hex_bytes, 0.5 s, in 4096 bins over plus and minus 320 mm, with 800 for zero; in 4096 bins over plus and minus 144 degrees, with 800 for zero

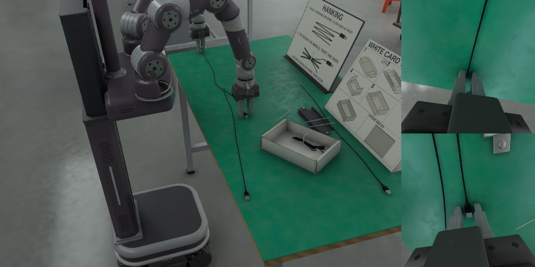R 119 821 1328, -1 100 0, 96 1 28, 26. L -55 820 1991, 2 100 3, -96 2 -26, 14. Base. Camera 838, -4 56 82, 100 7 0

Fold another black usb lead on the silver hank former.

8047FF816800800800B887FC7FF816800800800DA7800800800
